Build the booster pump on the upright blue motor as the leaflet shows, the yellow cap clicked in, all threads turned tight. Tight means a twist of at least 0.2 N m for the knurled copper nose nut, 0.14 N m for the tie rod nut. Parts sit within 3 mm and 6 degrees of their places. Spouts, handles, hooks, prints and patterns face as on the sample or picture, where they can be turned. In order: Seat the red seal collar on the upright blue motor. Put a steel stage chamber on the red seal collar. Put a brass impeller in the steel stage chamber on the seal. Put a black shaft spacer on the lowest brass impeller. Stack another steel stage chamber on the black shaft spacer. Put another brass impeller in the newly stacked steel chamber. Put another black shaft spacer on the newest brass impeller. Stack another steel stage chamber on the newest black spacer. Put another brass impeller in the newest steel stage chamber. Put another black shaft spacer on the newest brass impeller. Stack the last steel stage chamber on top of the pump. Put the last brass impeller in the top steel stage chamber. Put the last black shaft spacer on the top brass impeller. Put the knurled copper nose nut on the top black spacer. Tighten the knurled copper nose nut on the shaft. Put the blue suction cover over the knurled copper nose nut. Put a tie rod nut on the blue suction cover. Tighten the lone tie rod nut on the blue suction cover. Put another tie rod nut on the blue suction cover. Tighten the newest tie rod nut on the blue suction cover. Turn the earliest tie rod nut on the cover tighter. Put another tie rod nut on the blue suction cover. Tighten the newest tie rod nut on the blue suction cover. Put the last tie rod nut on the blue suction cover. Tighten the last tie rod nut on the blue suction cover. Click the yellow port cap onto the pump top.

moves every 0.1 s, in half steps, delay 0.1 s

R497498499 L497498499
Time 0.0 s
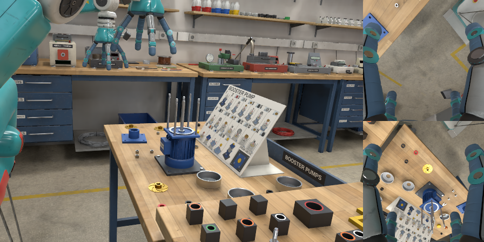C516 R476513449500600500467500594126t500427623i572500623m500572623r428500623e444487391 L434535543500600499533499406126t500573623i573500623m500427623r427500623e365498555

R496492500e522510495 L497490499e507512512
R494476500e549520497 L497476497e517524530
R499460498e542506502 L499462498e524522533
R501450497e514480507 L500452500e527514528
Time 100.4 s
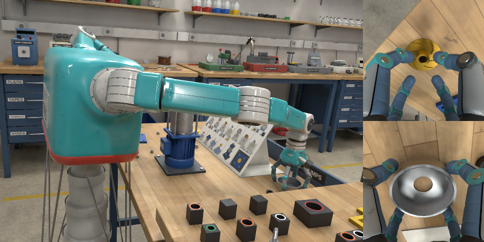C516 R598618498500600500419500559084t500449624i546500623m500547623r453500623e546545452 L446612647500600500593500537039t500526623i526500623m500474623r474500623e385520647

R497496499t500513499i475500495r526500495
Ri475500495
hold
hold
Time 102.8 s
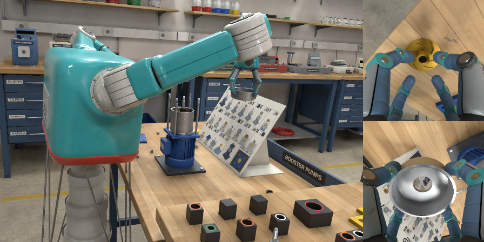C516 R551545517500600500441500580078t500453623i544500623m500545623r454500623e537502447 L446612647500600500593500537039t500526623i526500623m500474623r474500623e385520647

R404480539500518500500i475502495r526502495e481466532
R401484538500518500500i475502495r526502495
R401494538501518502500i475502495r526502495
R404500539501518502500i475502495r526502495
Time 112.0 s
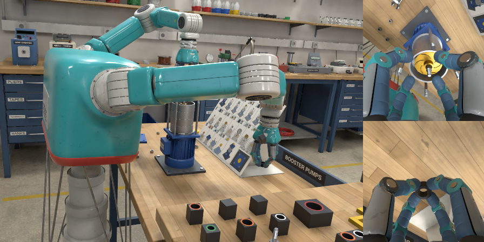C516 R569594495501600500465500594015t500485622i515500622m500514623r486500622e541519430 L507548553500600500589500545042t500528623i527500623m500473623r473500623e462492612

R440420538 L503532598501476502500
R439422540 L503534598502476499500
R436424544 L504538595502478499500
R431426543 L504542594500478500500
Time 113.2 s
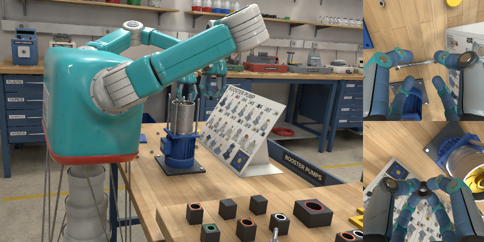C516 R527552522500600500467500594015t500485622i515500622m500514623r486500622e535497450 L510577612500600500557500582042t500528623i528500623m500473623r473500623e445510639

R416476554e473472565 L503562581500480500500
R423496549e476482564 L502564579502480499500e497532510
R446518533 L504566578502482499500
R472532516 L503566576502482499500
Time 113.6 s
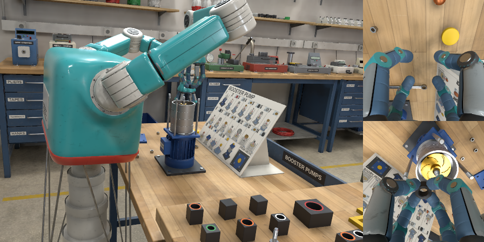C516 R509547534500600500467500594015t500485622i515500622m500514623r486500622e530491464 L511591630500600500544500590042t500528623i528500623m500473623r473500623e443518642

R489526505 L504570572500482500500
L503566566500484500500
L500554552502488499500
L499538535502492499500
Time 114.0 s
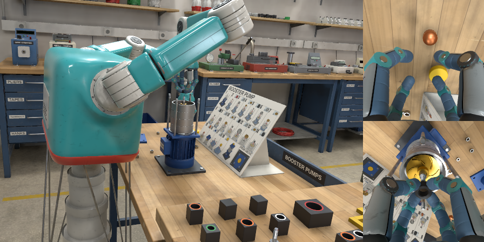C516 R506552536500600500467500594015t500485622i515500622m500514623r486500622e530492468 L512608648499600500531501595042t500528623i528500623m500473623r473500623e446529643

L499518518
hold
hold
hold
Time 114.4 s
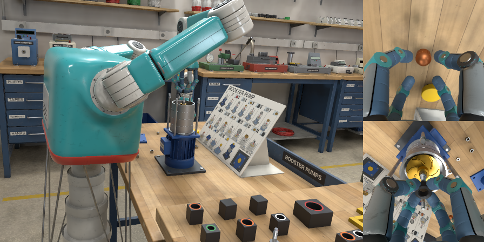C516 R506552536500600500467500594015t500485622i515500622m500514623r486500622e530492468 L512612651499600500528500596042t500528623i528500623m500473623r473500623e446531643

hold
hold
R499508498i483499491r517499490 L497520499
R498520496 L498542501499500498500t500496500i496500500m500504500r504500500
R497524499 L498544501t500488500i488500500m500512500r512500500
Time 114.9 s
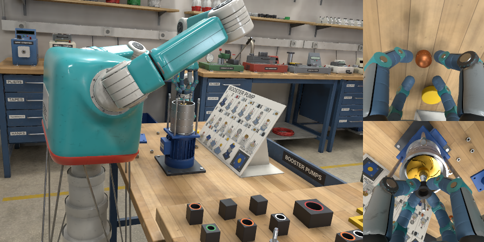C516 R506554536500600500467500594015t500485622i515500622m500514623r486500622e530493468 L512617651500600500528500596041t500527623i527500623m500473623r473500623e447534643

R498520501 L498528501t500488500i488500500m500512500r512500500
R497518499 L497512499t500488500i487500500m500513500r513500500
R497520497 Lt500497499i495500498m500505498r505500498
R497518499 Lt500494497i491500495m500510495r510500495
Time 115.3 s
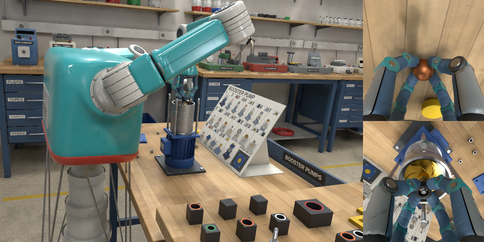C516 R506559536500600500467500594015t500485622i515500622m500514623r486500622e531496469 L512620651500600500528500596021t500517624i517500624m500482624r483500624e447536643

R500514500t500508496i487499494m500486492r513499493 Lt500490493i484500490m500517490r517500490
Rt500503499i495500498m500495498r505500498 Lt500487493i482500490m500519489r519500489
Rt500499500i501500500m500501500r499500500 Lt500488493
Rt500498500i502500500m500502500r498500500
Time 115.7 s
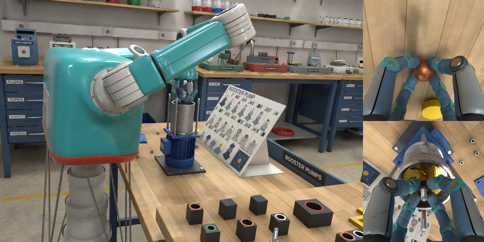C516 R506561536500600500467500594018t500484622i516500623m500515623r485500623e532497469 L512621651500600500528500596019t500516622i516500622m500484623r484500623e448537643

Rt500497500i503500500m500503500r497500500
Rt500496500i504500500m500504500r496500500
Rt500495500i505500500m500506500r494500500
hold
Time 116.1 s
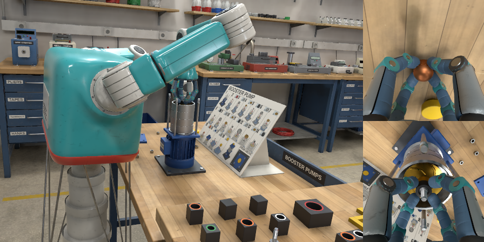C516 R506561536500600500467500594024t500481622i519500623m500518623r482500623e532497469 L512621651500600500528500596019t500516622i516500622m500484623r484500623e448537643

hold
R497470499t500499501e490484497 L498472490
R500446496t500501501i499500500m500499500r501500500e487474488 L498446475
R515438472t500502499i495500498m500494498r505500498 L496428454500502500500
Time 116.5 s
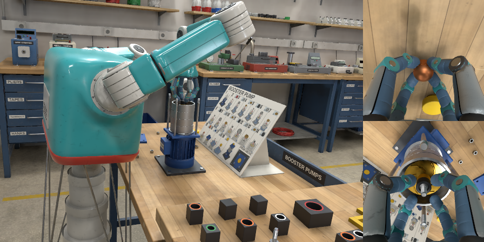C516 R506557536500600500467500594031t500478623i522500623m500522623r478500623e531495469 L512617650500600500528500596019t500516622i516500622m500484623r484500623e447535643

R532444446t500502500i499500500m500499500r501500500 L496422437500504500500
R544462424t500504498i494500498m500494498r506500498 L497420424500504500500
R551482412t500499501i502500501m500501501r498500501e511506405 L495422418500504500500e496446491
R553492407498500501500t500503499i496500499m500495499r504500499e507510400 L494428416500504500500e501448487
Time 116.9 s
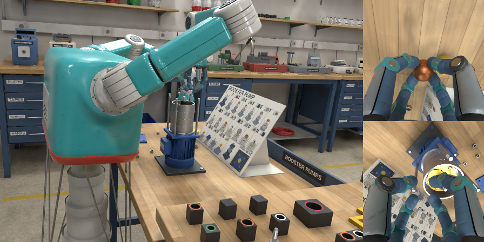C516 R515548521500600501467499594024t500481622i518500622m500518622r482500622e532493450 L511600633500600500531500595019t500516622i516500622m500484623r484500623e444521643

R553494409t500498501i503500501m500503501r497500501e501516402 L496430415500504500500
R552496412i502500501r498500501e496520406 L495432414498504501500
R549498415t500498501 L494434412498504501500
R538498430 L494434412500504500500
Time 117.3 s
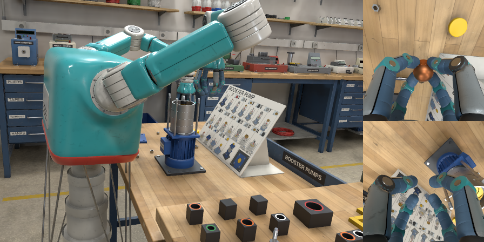C516 R527547501499600500467500594027t500479623i520500623m500520623r480500623e532497429 L510585615500600500534500594019t500516622i516500622m500484623r484500623e445512639

R528498452 L495436409500504500500
R514496475 L495438409498504501500
L493438410498506501500
L493440410500506500500
